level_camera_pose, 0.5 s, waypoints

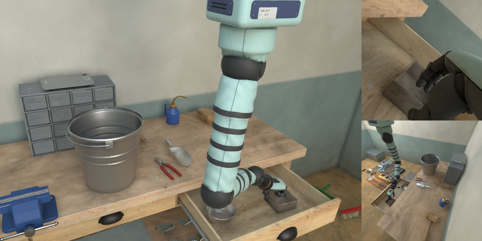R 440 863 1037, 19 97 11, 83 -22 51, 38, tips 15 20 124, 23 73 125, 5 73 125, -11 40 66, -27 37 59. Base. Camera 1646, 2 44 90, 100 -4 0
R610716509519597511583478551038t500500500i500500500m500500500r500500500l500500500 B500500500

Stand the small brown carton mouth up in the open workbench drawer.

R610686509519597511583478551073t500483500i502517500m500517500l500500499
